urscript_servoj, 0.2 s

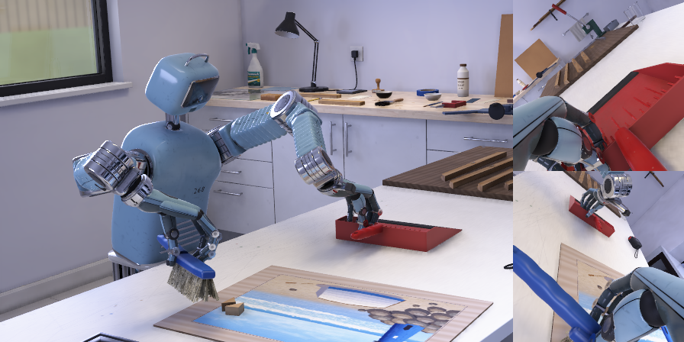R joints 96 78 -62 28 127 -102 -87, 600 -451 110, 1 -12 -99, 39 92 -11, 33, tips 16 59 129, 25 109 128, 6 109 128, -11 108 123, -28 106 106. L joints 128 25 -117 62 100 -106 137, 635 114 38, 0 1 -100, -4 -100 -1, 0, tips 16 -80 124, 24 -95 127, 6 -94 127, -11 -92 122, -28 -92 106. Torso joints 220. Camera 1757 -1560 598, -64 74 -20, 76 65 -5
servoj([1.6809, 1.3568, -1.0875, 0.4816, 2.2247, -1.7733, -1.5110]) # right
rq_move(177) # right
set_thumb([0.016, 0.059, 0.129]) # right
set_index([0.025, 0.109, 0.128]) # right
set_middle([0.006, 0.109, 0.128]) # right
set_ring([-0.011, 0.108, 0.123]) # right
set_little([-0.028, 0.106, 0.106]) # right
servoj([2.2348, 0.4304, -2.0442, 1.0748, 1.7520, -1.8500, 2.3913]) # left
rq_move(255) # left
set_thumb([0.016, -0.080, 0.124]) # left
set_index([0.024, -0.095, 0.127]) # left
set_middle([0.006, -0.094, 0.127]) # left
set_ring([-0.011, -0.092, 0.122]) # left
set_little([-0.028, -0.092, 0.106]) # left
set_torso([0.220])

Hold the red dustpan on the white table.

servoj([1.6791, 1.3604, -1.0868, 0.4895, 2.2254, -1.7694, -1.5085]) # right
rq_move(212) # right
set_thumb([0.016, 0.075, 0.126]) # right
set_index([0.023, 0.095, 0.125]) # right
set_middle([0.006, 0.100, 0.125]) # right
set_ring([-0.011, 0.103, 0.122]) # right
servoj([2.2856, 0.5174, -2.0396, 1.2940, 1.7119, -1.7651, 2.4012]) # left
set_thumb([0.018, -0.096, 0.118]) # left
set_index([0.022, -0.083, 0.123]) # left
set_middle([0.006, -0.089, 0.125]) # left
set_ring([-0.011, -0.090, 0.122]) # left
set_little([-0.027, -0.092, 0.105]) # left
